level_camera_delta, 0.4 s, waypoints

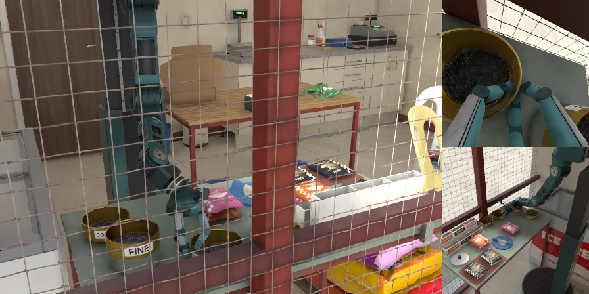R -85 598 965, 12 77 -63, -98 0 -18, 0, tips 0 -11 151, 5 3 151, -6 3 151. Camera 1449, 0 32 95, 100 1 0

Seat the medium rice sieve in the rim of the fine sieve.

R500459500500500500519t500520488i475486479m525486479
